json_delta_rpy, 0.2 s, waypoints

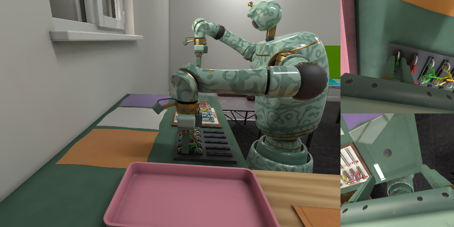R 494 -75 198, 0 0 -100, 0 -100 0, 110. L 493 551 33, 0 0 -100, 9 -100 0, 13. Base. Camera 441 1092 346, 17 -92 -35, -98 -18 1

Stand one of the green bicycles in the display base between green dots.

{"right": {"position": {"x": -0.1, "y": 0.0, "z": 0.0}, "rotation": {"roll": 0.0, "pitch": -0.1, "yaw": 0.0}}, "left": {"position": {"x": 0.2, "y": 0.3, "z": -0.3}, "grip": 0.11}, "base": {"forward": 0.1, "left": -0.1, "turn_left": 0.0}}
